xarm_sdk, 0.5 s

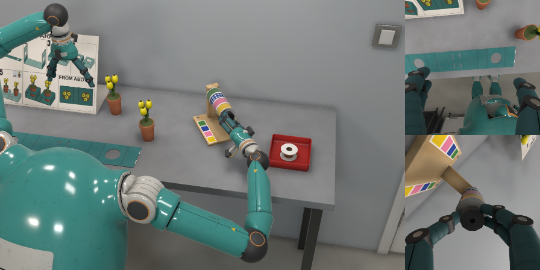R 561 -337 122, 77 64 0, -46 55 70, 29, tips 0 -25 145, 12 19 146, -12 23 147. L 408 163 289, 0 0 -100, 0 -100 0, 126, tips 0 75 145, 12 -74 147, -12 -74 147. Base. Camera -768 -719 1272, 70 25 -66, 32 -95 -2
right.set_servo_cartesian([560.9, -336.6, 122.4, 90.2, 45.5, 130.1])
right.set_gripper_position(198)
right.move_thumb(0.0, -25.5, 144.9)
right.move_index(11.5, 19.3, 146.2)
right.move_middle(-11.5, 22.7, 146.8)
left.set_servo_cartesian([407.6, 163.3, 289.3, 180.0, 0.0, 0.0])
left.set_gripper_position(850)
left.move_thumb(0.0, 75.1, 145.4)
left.move_index(11.5, -74.1, 146.5)
left.move_middle(-11.5, -74.1, 146.5)
base.move(0.0, 0.0, 0.0)

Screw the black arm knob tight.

right.set_servo_cartesian([561.5, -336.4, 122.4, 90.2, 45.3, 130.2])
right.set_gripper_position(307)
right.move_thumb(0.0, -31.7, 145.8)
right.move_index(11.5, 31.4, 146.2)
right.move_middle(-11.5, 31.8, 146.7)
left.set_servo_cartesian([407.9, 163.4, 289.0, 180.0, 0.0, 0.0])
base.move(0.0, -0.1, 0.0)
